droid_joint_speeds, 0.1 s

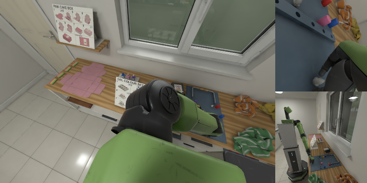R joints -55 16 28 -14 131, -449 -371 777, -32 26 -91, -63 -77 0, 14, tips 15 26 124, 15 68 125, 6 44 74, -10 40 66. Torso joints 861. Base. Head -72 56. Camera 72 -68 1604, 17 -53 -83, -95 -31 0

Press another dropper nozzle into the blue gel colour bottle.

[0.00, 0.00, 0.01, -0.01, 0.00, 0.89, -0.002, 0.036, 0.000, 0.005, -0.027, 0.001, 0.000, 0.000, 0.000, 0.000, 0.000, 0.000, 0.000, 0.000, 0.000, 0.00, 0.00, 0.00]
